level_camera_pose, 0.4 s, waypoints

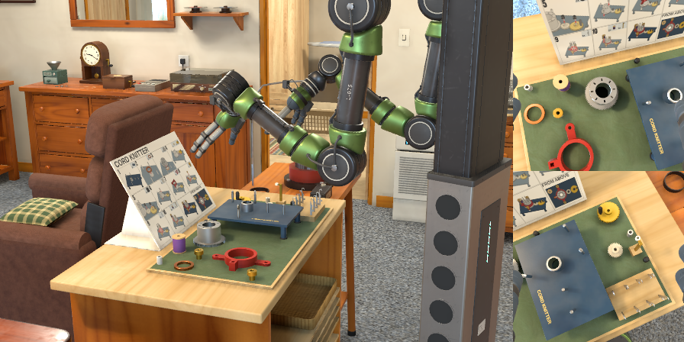R 79 474 2153, -44 82 36, 64 0 77, 126, tips 0 -75 146, 12 74 147, -12 74 147. L -124 473 1905, -45 82 37, 63 0 77, 126, tips 0 75 145, 12 -74 147, -12 -74 147. Base. Camera 795, 0 28 96, 100 1 0
R520618788456582536564500577126t500500500i500500500m500500500 L469618726455582537563500577126t500500500i500500500m500500500 B500500500

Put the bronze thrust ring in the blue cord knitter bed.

R519618788456582537564500577126 L469618726456582537563500577126 B502479527
